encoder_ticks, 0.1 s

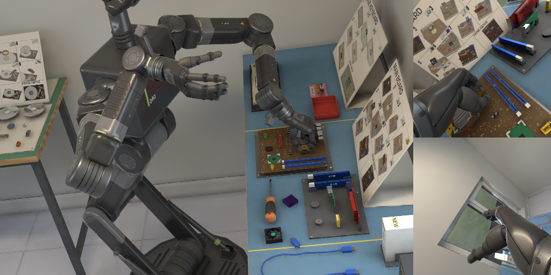R joints 93 62 -43 130 -140 89 -32, 458 -270 650, 87 49 1, 49 -87 -5, 96, tips 15 -12 123, 21 106 124, 4 106 125, -13 107 122, -28 104 102. L joints 64 49 -95 110 26 -68 89, 459 204 45, -1 -1 -100, -98 -18 1, 3, tips 22 -35 122, 16 -61 125, 7 -45 62, -10 -43 56, -22 -42 51. Torso joints 355. Base. Camera 1126 -1437 1435, -43 68 -59, 89 43 -16
3106,2751,1559,3522,451,3066,1680,96,15,-12,123,21,106,124,4,106,125,-13,107,122,-28,104,102,2782,2609,967,3305,2345,1272,3063,3,22,-35,122,16,-61,125,7,-45,62,-10,-43,56,-22,-42,51,355,0,0,2048

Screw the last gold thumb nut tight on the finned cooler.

3110,2747,1558,3524,450,3072,1681,96,15,-12,123,21,106,124,4,106,125,-13,107,122,-28,104,102,2788,2632,962,3308,2356,1321,3010,0,18,-68,106,23,-24,104,7,-45,62,-10,-42,57,-21,-42,51,356,0,0,2048
